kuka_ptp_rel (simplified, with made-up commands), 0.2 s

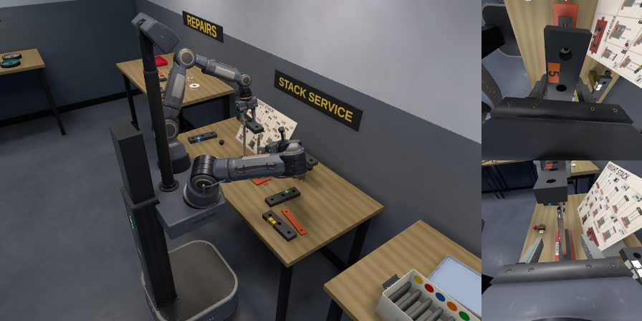R joints 35 65 50 92 1 40 83, 511 -7 971, -1 91 -42, 100 1 0, 76. L joints -2 31 5 89 -9 62 99, 505 147 1041, -1 -25 -97, 100 -4 0, 54. Torso joints 561. Base. Camera -383 -1133 1897, 45 68 -58, 84 -55 0

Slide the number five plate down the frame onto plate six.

L: PTP_REL {A1 -0.93, A2 0.98, A3 -0.22, A4 -0.56, A5 0.30, A6 -0.81, A7 2.43}
L: GRIP(45.0)
